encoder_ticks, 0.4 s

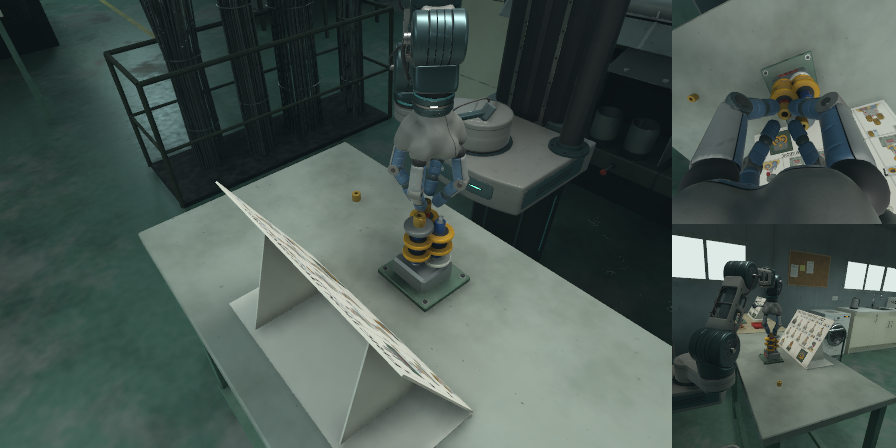R joints 62 -110 26 73 0 81 22, 432 178 1033, 0 0 -100, 90 44 0, 24, tips 0 -22 157, 21 0 157, 0 21 157, -21 0 157. Torso joints 570. Base. Camera 894 598 1503, -41 -64 -65, -80 59 -6
2752,801,2344,2873,2044,2971,2302,24,0,-22,157,21,0,157,0,21,157,-21,0,157,570,0,0,2048

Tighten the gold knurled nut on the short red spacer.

2723,829,2328,2898,2030,2963,1721,24,0,-21,157,21,0,157,0,21,157,-21,0,157,570,0,0,2048
